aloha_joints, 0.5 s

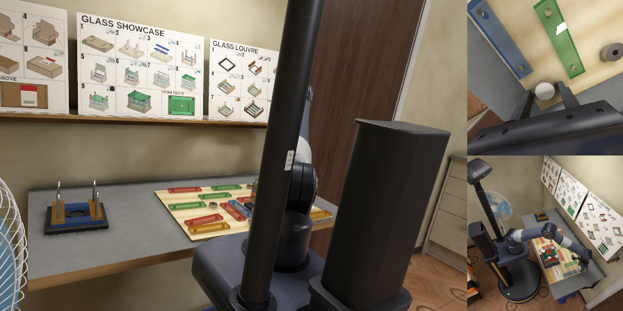R joints 40 66 47 0 67 -24, 539 -396 26, 1 0 -100, 27 96 0, 52. Torso joints 527. Base. Camera -428 488 463, 80 -54 -26, -52 -84 14
[0.692, 1.150, 0.817, 0.001, 1.167, -0.416, 0.47, 0.527, 0.000, 0.000, 0.000]

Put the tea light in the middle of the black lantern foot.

[0.692, 1.151, 0.816, 0.001, 1.168, -0.416, 0.25, 0.527, 0.000, 0.000, 0.000]
